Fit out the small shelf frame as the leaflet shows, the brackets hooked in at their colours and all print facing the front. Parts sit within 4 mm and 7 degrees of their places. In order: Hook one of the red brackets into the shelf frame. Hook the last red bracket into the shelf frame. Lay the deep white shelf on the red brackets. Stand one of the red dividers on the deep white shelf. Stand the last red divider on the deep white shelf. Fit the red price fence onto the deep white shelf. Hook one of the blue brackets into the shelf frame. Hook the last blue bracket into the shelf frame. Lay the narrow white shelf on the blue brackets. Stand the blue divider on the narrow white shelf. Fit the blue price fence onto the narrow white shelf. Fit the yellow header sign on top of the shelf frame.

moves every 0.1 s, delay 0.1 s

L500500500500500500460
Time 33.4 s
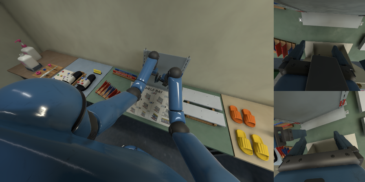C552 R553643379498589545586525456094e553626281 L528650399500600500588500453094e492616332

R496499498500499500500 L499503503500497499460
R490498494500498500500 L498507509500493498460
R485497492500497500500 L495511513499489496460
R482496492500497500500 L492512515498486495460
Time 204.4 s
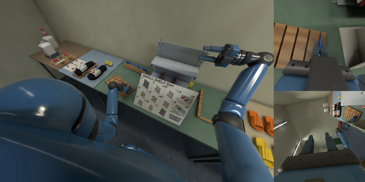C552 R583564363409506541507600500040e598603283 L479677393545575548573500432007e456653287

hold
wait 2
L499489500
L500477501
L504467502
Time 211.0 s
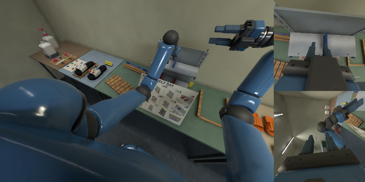C552 R580540358410510543521596519040e601591287 L560594404539575553579502439028e504609330

R500498499501500500500 L451518505499519503500
L452520504499519503500
L453522504500519503500
L455525505499518502500
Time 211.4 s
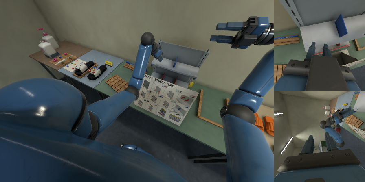C552 R579538357411510544521595521040e601590287 L539602406549577540559504419028e488616334

L460530505498518502500
L468536505498518503500
L475540506498518504500
L481542506498518504500
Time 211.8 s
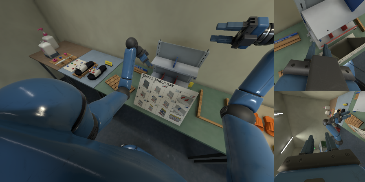C552 R579538357411510544521595521040e602590287 L521615408556580523534504406028e474620335

L484543506498518504500
L486544506498518504500
L486544506497518504500
L486545505497518505500
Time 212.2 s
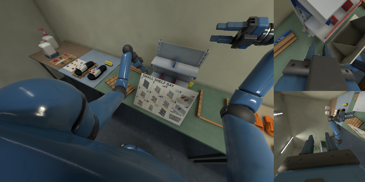C552 R579538357411510544521595521040e601590287 L514635411555583505506502400028e469620337

L487544504498517505500
L488539503498515504500
L490532502499513503500
L492522501500509502500
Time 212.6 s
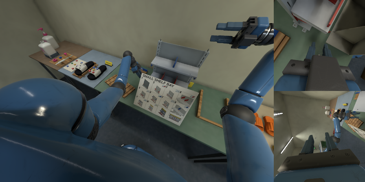C552 R579538357411510544521595521040e601590287 L508654413549586487481497402028e468613342

L495513501500505502500
L498505500
L500501499
L500500500500500500500
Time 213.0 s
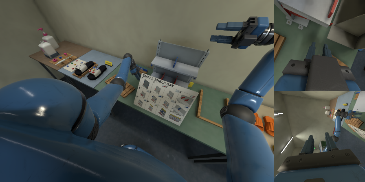C552 R579538357411510544521595521040e601591287 L506661413545587482471495404028e468609344

hold
L500499500
hold
B502501500
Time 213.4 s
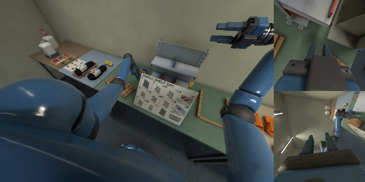C552 R579538357411510543521595521040e601590287 L506661413545587482471495404028e468608345

B504504500
B507507500
B511510500
B514513500
